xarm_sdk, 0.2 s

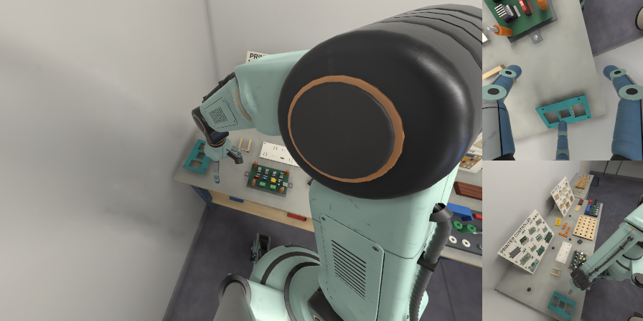R 280 379 103, -2 -1 -100, -61 79 1, 138, tips 0 -77 147, 66 38 147, -66 38 147. Base. Camera 32 227 669, 44 13 -89, 28 -96 0
arm.set_servo_cartesian([280.4, 378.6, 102.9, 179.5, -1.2, -142.3])
arm.set_gripper_position(824)
arm.move_thumb(0.0, -77.3, 146.8)
arm.move_index(66.2, 38.4, 146.6)
arm.move_middle(-66.3, 38.4, 146.5)
base.move(0.0, 0.0, 0.0)

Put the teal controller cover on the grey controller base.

arm.set_servo_cartesian([284.0, 402.7, 102.9, 179.2, -0.6, -144.8])
arm.set_gripper_position(826)
arm.move_thumb(0.0, -76.6, 146.2)
arm.move_index(67.1, 38.0, 146.3)
arm.move_middle(-66.2, 38.7, 146.2)
base.move(0.0, -0.1, 0.0)
